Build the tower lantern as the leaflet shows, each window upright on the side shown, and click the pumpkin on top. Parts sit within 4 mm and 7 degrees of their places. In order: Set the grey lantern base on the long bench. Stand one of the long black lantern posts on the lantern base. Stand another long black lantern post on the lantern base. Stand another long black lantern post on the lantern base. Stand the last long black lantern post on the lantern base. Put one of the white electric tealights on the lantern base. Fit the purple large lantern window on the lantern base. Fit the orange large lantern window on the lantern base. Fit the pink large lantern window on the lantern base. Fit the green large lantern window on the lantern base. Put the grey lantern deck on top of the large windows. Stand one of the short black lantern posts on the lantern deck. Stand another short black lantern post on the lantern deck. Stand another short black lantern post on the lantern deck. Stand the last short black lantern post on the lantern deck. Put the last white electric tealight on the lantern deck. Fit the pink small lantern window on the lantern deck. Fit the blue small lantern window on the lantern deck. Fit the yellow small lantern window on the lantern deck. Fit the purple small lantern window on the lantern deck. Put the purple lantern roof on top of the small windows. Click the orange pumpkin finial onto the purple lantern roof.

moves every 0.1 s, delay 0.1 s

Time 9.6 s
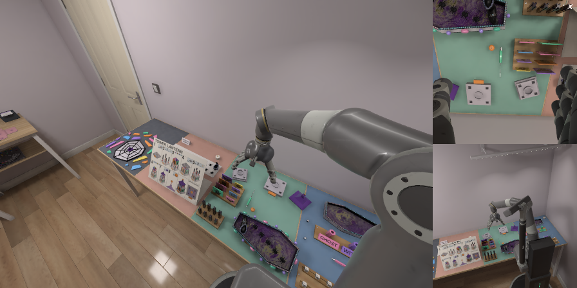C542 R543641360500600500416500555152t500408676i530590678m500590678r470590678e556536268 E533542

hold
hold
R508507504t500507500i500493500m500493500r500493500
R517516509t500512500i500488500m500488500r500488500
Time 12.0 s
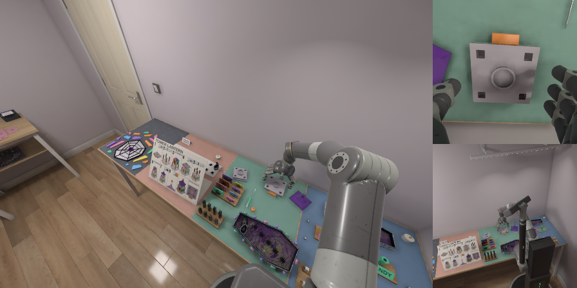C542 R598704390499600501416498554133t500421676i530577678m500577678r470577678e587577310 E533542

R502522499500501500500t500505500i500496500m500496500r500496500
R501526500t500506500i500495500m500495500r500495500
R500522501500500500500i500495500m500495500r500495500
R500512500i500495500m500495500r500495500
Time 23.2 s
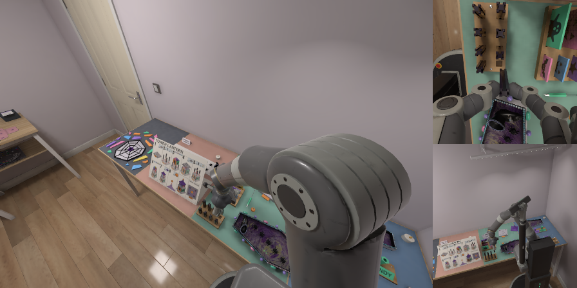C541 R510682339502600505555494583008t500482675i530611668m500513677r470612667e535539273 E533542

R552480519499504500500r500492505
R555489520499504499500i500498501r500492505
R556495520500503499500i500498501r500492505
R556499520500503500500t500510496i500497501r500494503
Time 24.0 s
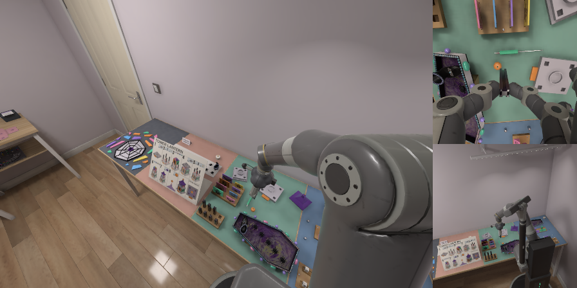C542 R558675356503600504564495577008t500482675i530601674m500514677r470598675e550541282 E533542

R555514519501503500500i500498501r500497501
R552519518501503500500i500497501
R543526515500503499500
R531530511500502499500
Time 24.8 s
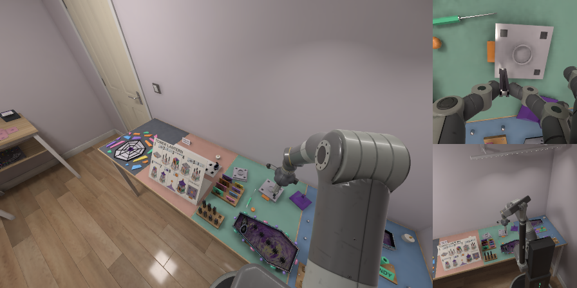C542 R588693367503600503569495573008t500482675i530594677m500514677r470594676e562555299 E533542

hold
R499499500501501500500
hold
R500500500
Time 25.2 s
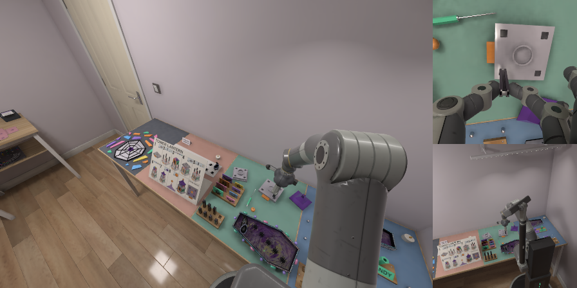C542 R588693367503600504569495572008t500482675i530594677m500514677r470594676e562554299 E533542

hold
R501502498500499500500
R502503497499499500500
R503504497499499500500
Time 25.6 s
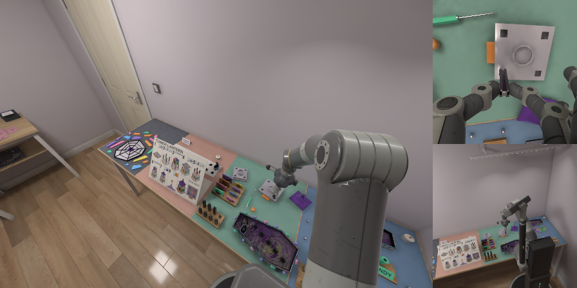C541 R589694367503600504569495572008t500482675i530594677m500514677r470594676e563555299 E533542

R502503498
R501502499
R500502500
R500502500
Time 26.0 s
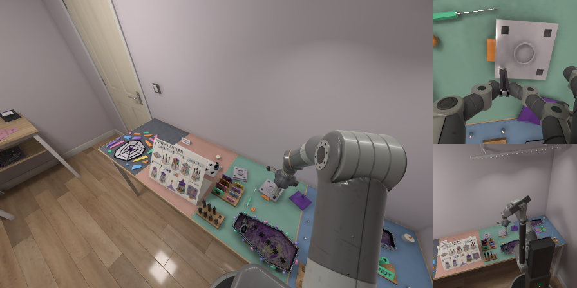C541 R589696366503600504568495573008t500482675i530594677m500514677r470594676e563555300 E533542

R500503500
R500504499
R500505500
R500505500
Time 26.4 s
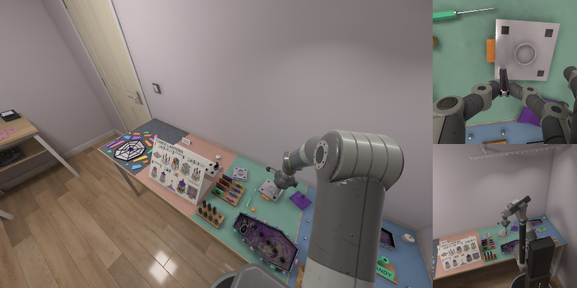C542 R589697366503600503568495573008t500482675i530594677m500514677r470594676e563556300 E533542

R500505500
R500505499
hold
Rm500485494
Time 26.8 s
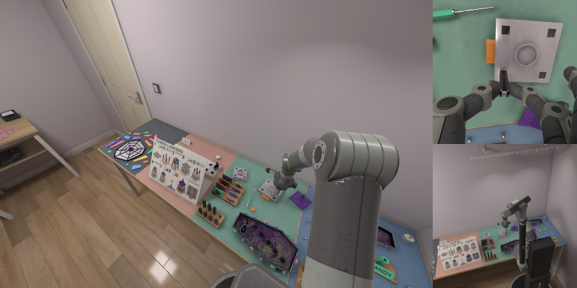C542 R589699366503600503568495573008t500482675i530594677m500514677r470594676e564557301 E533542

hold
R500500500
Rt500507497m500490496
Rt500502499m500497499
R500501500t500499500m500501500
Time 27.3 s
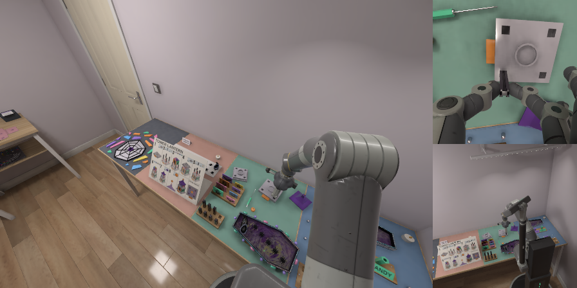C542 R589699366503600504568495573010t500482675i530594677m500515678r470594676e564557301 E533542

R500500500t500497500m500502500
Rt500496500m500503500
R500499500t500495500i500504498m500506500r500504498
Rt500495500i500516492m500506500r500516491
R500498500t500497500i500520489r500517491
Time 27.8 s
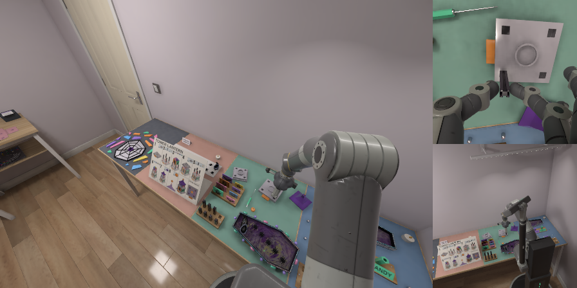C542 R589699366503600503568495573018t500478675i530596676m500519678r470596676e564557301 E533542

R500495500i500519488r500516490
R500487500i500515489r500515490
R497479499i500512491r500513490
R489475496500499500500r500510492
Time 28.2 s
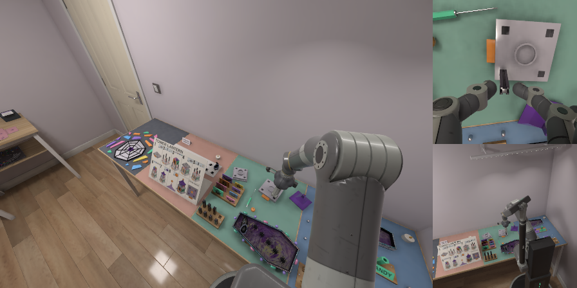C542 R589695366503600504568495573023t500476675i530618662m500522678r470618663e562554298 E533542

R476475494500498500500i500504496
R460479490499498500500r500504496
R448484487499497499500i500501499
R442489486500497500500
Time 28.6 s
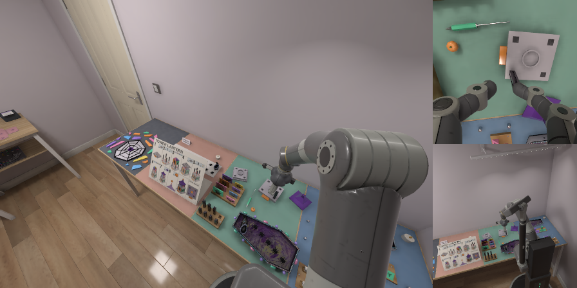C542 R575685362504600504566495575023t500476675i530623658m500522678r470621660e554546290 E533542

R441492485500497500500r500505496
R442495485499496500500
R441496485499496500500
R442497485500497501500r500501499
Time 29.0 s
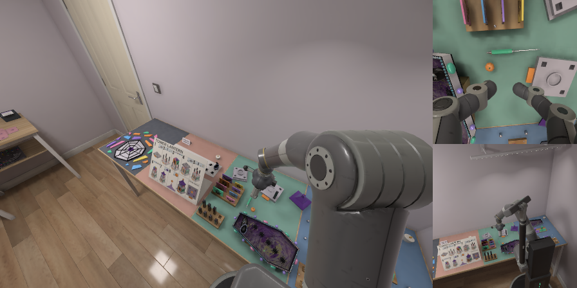C542 R549682356504600504562494578023t500476675i530625657m500522678r470625657e544542283 E533542

R442498484500497501500
R441500484500497500500
R441501486500497500500
R441503486499496501500
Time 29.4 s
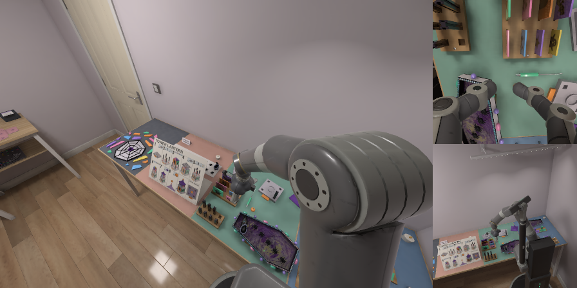C542 R523681349504600505558494581023t500476675i530625657m500522678r470625656e535541279 E533542

R445507486499496501500
R453513488500497500500
R464517490
R480518494500499501500
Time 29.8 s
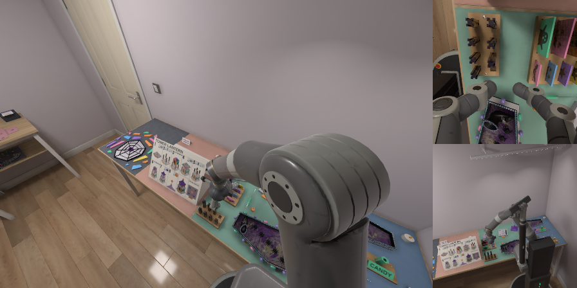C542 R500685343504600504554494584023t500475675i530625657m500522678r470625656e526544280 E533542

R494515498
R500508500
hold
hold
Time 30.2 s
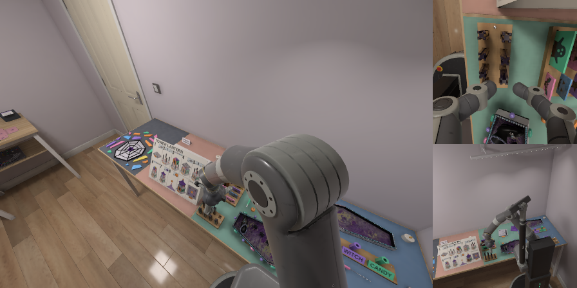C542 R497691342503600504554495584023t500475675i530625657m500522678r470625657e524546283 E533542

hold
hold
R500509500
R500517500t500503500m500496500
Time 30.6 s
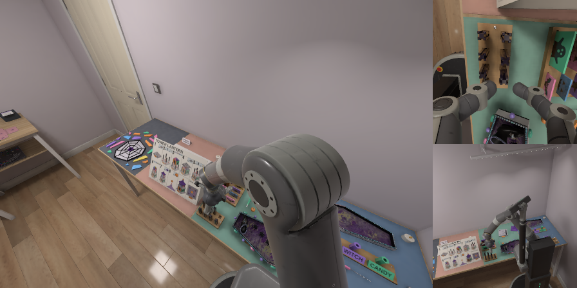C541 R497691342503600504554495584023t500475675i530625657m500522678r470625656e523546284 E533542

R501519500
R501515501501500500500m500496500
R501509500t500503501m500496500
R500503499t500503501m500496500
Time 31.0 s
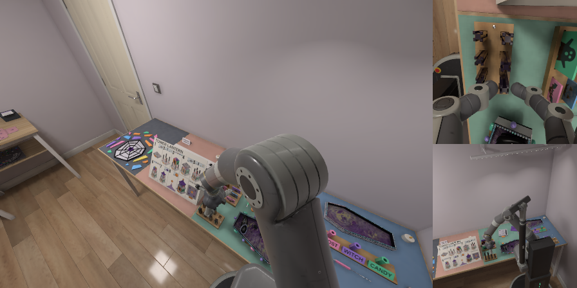C542 R497699342503600504554494584017t500478675i530625657m500518678r470625656e521550287 E533542

R500501499t500504500m500496500
Rt500505500m500496500
R500500500t500502500m500499500
R500498500t500503499i500498501m500494498r500498502
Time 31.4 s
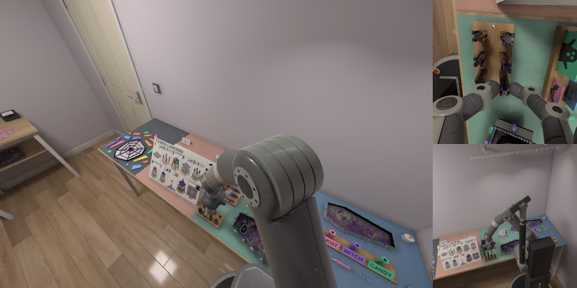C542 R497699342503600505554494584011t500481676i530625657m500516678r470625656e521550287 E533542

R500488500t500507497i500493506m500487495r500494505
R502477501t500511495i500493506m500482492r500493506
R511468505500501500500i500492506r500493506
R523466511500502500500t500511496i500492506m500483493r500492506
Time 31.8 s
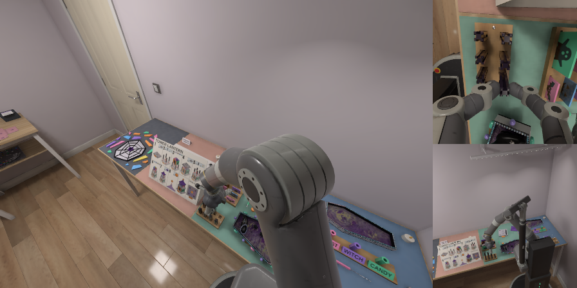C541 R498692343503600505554494584008t500482675i530619662m500514678r470620661e525545282 E533542

R537473519499503500500i500492506r500492506
R549482525499503500500i500492505r500492506
R554490528500504500500i500492505r500492505
R555495528500504500500i500492505r500492505
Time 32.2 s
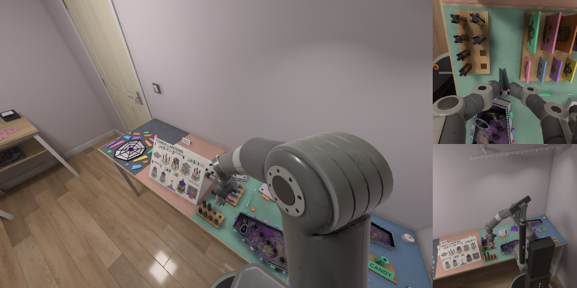C542 R516681352503600505558495582008t500482675i530609669m500514678r470611668e535543282 E533542

R555499528500504500500i500492505r500495503
R556502528500504500500i500492505r500494503
R555504528500504500500e515511519
R555505528500504499500
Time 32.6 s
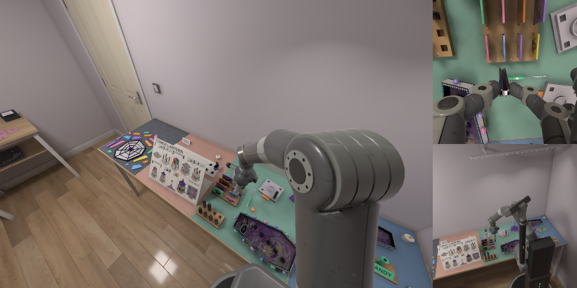C542 R540681364503600504563495578008t500482675i530600674m500514678r470603673e543547290 E533542

R555507528501504499500i500499500r500495502
R554511527501504500500
R548516524501503500500r500495502
R539520520501502499500i500498500
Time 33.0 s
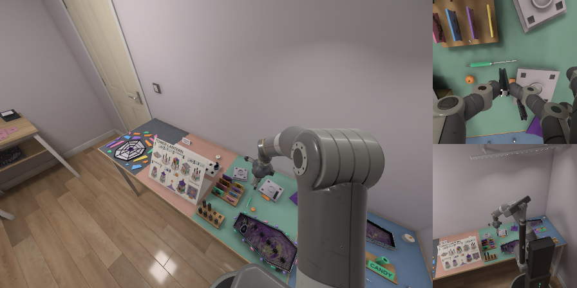C542 R564685377503600504567495574008t500482675i530598675m500514678r470598675e552554300 E533542

R523520512
R509518505501501500500i500497501
R501510500
R499503500
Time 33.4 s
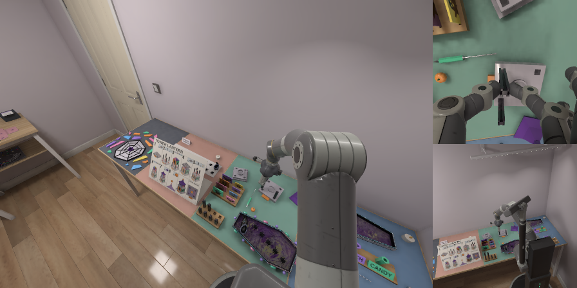C542 R573694381503600504569495573008t500482675i530595676m500514678r470595676e555560306 E533542

R499500500
hold
hold
R501501498500500499500
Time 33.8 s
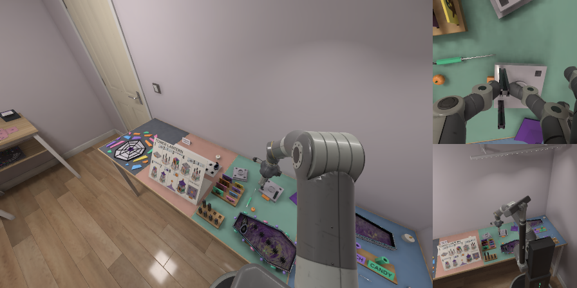C542 R573694381503600504569495573008t500482675i530594676m500514678r470595676e555560306 E533542

R503503497500500498500
R503503497
R501503499501499499500
R500502500
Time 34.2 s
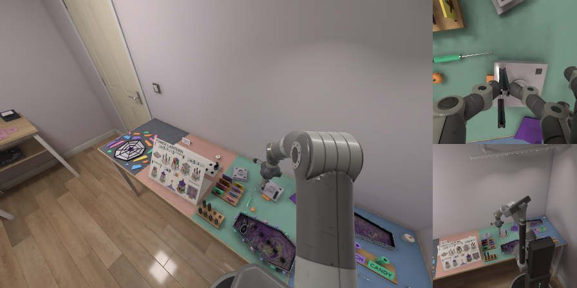C542 R574695380505600505568493573008t500482675i530594676m500514678r470595676e554560306 E533542

R500501500500500500500
R500502500
R500504500
R500505500
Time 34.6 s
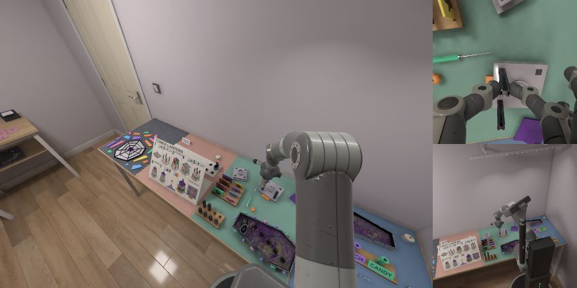C542 R574696380505600505568493573008t500482675i530594676m500514678r470595676e554560306 E533542

R500506500
R500506500
R500504500
R500502500
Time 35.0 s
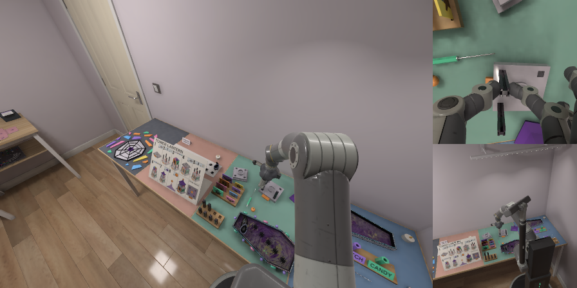C542 R574699380505600505568493573008t500482675i530594676m500514678r470595676e554562307 E533542

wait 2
Rt500507497m500488495
Rt500502499m500497499
Rt500499500m500501500
Rt500498500m500502500
Rt500496500m500503500
R500499500t500494500i500504498m500506500r500504498
R500498500t500494500i500515492m500506500r500515492
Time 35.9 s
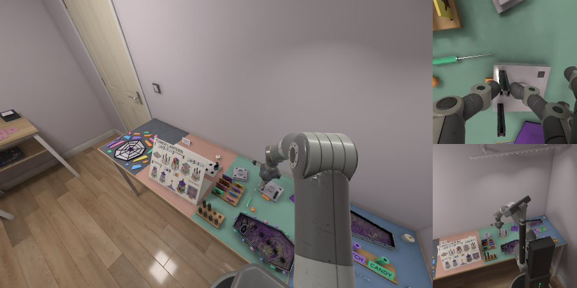C542 R574699380505600505568493573014t500479676i530594676m500517678r470595676e554562307 E533542

R500496500t500497500i500517491r500520488
R500487500i500516490r500519488
R498478499i500515490r500516489
R488473494i500513491
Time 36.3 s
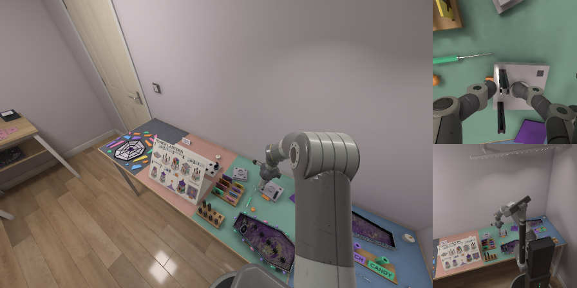C542 R574695380506600505568492573023t500475676i530612667m500522678r470615664e554559304 E533542

R474473489500499500500i500510493r500506495
R457478483499497500500i500505496r500502498
R446484479499496500500r500502498
R441490477499496500500r500504496
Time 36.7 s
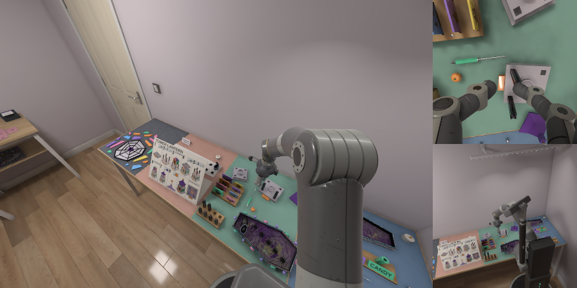C542 R560684375505600505566493575024t500475676i530624658m500522678r470621660e546550295 E533542

R439493476499496501500
R439495476499497501500i500501499
R440496476499497501500
R439498476499496501500r500503497
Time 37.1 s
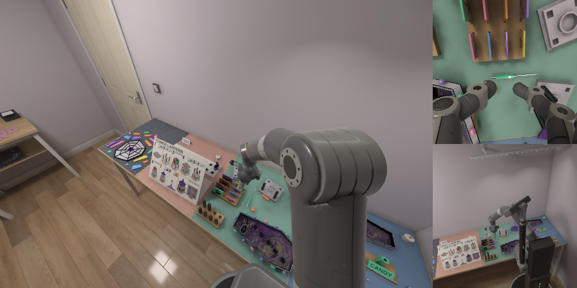C542 R533681364504600505562493578024t500475676i530624658m500522678r470622660e536545287 E533542

R439499477499496500500
R439502476499496500500i500502498
R441505477500496501500
R447511479500497501500r500503497
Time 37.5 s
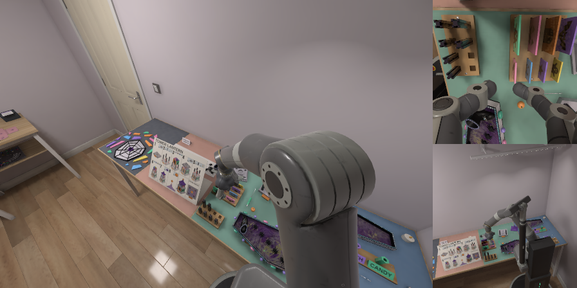C542 R505681353504600505557494582024t500475676i530623659m500522678r470621660e527545282 E533542

R457516483499498501500
R474519490499498501500
R490518496r500503497
R499511499
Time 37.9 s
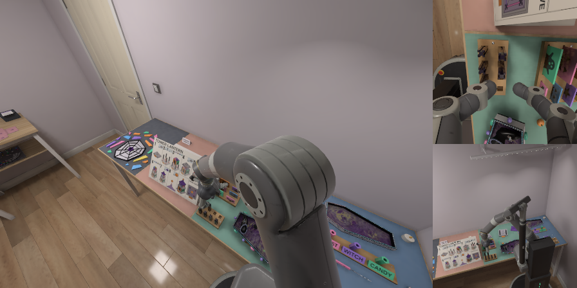C542 R490689347504600504554495584024t500475676i530623659m500522678r470620661e520548285 E533542

Rr500503497
Rr500503497
Rr500503497
Rr500503497
